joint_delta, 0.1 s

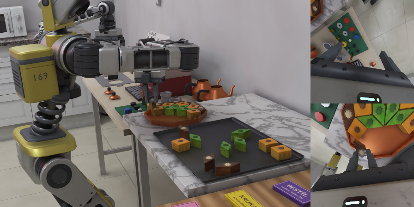R joints 85 17 -90 107 -95 91 50, 362 -3 83, 0 -1 -100, 64 -77 1, 25. L joints 112 74 -91 122 -74 103 -94, 340 301 220, 0 0 -100, -59 81 0, 110. Torso joints 365. Base. Camera -363 -1350 528, 46 84 -29, 86 -50 -7

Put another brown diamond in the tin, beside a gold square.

R491464497478491492529498 B500500500
